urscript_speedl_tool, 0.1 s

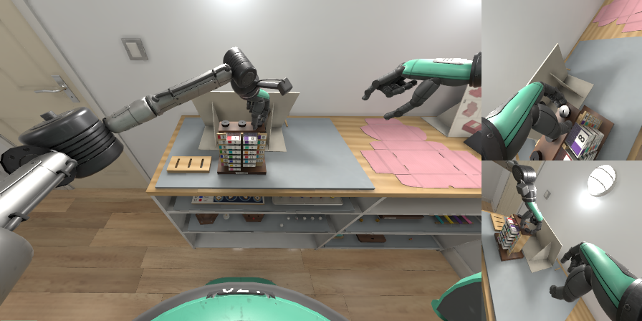R 345 202 374, -22 94 28, -60 -35 72, 35, tips 15 12 124, 15 81 125, 7 44 74, -10 40 66, -21 39 60. L 61 315 468, 0 100 1, -48 0 -88, 36, tips 15 -21 124, 24 -72 126, 6 -72 125, -9 -40 66, -22 -39 59. Base. Head 0 45. Camera 543, 0 74 68, 100 0 0

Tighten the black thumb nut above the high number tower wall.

speedl(in_tool([0.000, 0.000, 0.000, 0.00, 0.00, 0.00]), a=5) # right
rq_move(161) # right
set_thumb([0.000, 0.000, 0.000]) # right
set_index([0.000, 0.000, 0.000]) # right
set_middle([0.000, 0.000, 0.000]) # right
set_ring([0.000, 0.000, 0.000]) # right
set_little([0.000, 0.000, 0.000]) # right
speedl(in_tool([0.000, 0.000, 0.000, 0.00, 0.00, 0.00]), a=5) # left
rq_move(157) # left
set_thumb([0.000, 0.000, 0.000]) # left
set_index([0.000, 0.000, 0.000]) # left
set_middle([0.000, 0.000, 0.000]) # left
set_ring([0.000, 0.000, 0.000]) # left
set_little([0.000, 0.000, 0.000]) # left
set_base([0.000, 0.000, 0.00])
set_head([0.00, 0.00])
